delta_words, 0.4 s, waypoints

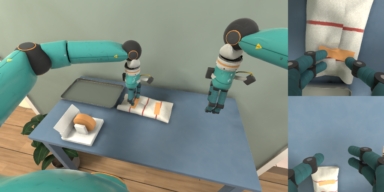R 231 381 362, -1 100 -2, -26 -3 -96, 41, tips 0 -30 145, 12 29 146, -12 29 147. L -46 490 492, -1 100 -2, -22 -2 -98, 30, tips 0 24 145, 12 -23 147, -12 -23 147. Base. Camera 539, 0 69 72, 100 0 0

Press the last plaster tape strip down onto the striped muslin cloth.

R away 1 open 1t500500500i500500501m500500500 L right 1 down 9 tipaway 1 tipright 1 open 1t500500500i500500500m500500500 B499500500
